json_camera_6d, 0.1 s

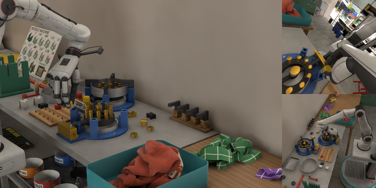R -303 32 1794, 0 96 29, -42 26 -87, 23, tips 21 43 176, 34 86 178, 9 87 178, -15 60 80, -31 60 72. Base. Camera 1513, -1 -95 -31
{"arm": {"position": [-0.303, 0.032, 1.794], "rotation": [0.909, 0.120, -0.399, -0.417, 0.259, -0.871], "gripper": 0.023, "thumb": [0.021, 0.043, 0.176], "index": [0.034, 0.086, 0.178], "middle": [0.009, 0.087, 0.178], "ring": [-0.015, 0.060, 0.080], "little": [-0.031, 0.060, 0.072]}, "base": [0.000, 0.000, 0.000]}

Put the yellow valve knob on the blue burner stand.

{"arm": {"position": [-0.294, 0.044, 1.751], "rotation": [0.833, 0.161, -0.530, -0.553, 0.222, -0.803], "gripper": 0.008, "thumb": [0.023, 0.060, 0.171], "index": [0.032, 0.077, 0.176], "middle": [0.008, 0.080, 0.174], "ring": [-0.015, 0.061, 0.079], "little": [-0.031, 0.059, 0.072]}, "base": [0.000, 0.000, 0.000]}
